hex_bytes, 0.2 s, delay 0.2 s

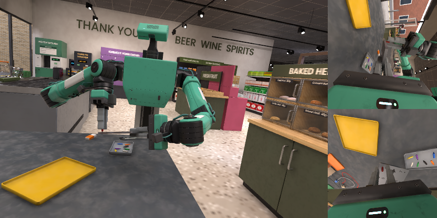R -198 208 656, 13 94 -32, 7 31 95, 20. L -80 211 632, -87 25 43, -12 -94 31, 6. Camera 343, 2 18 98, 99 -11 0

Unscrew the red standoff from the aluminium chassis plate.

8077FB802809809814FED800800800800800800FFF
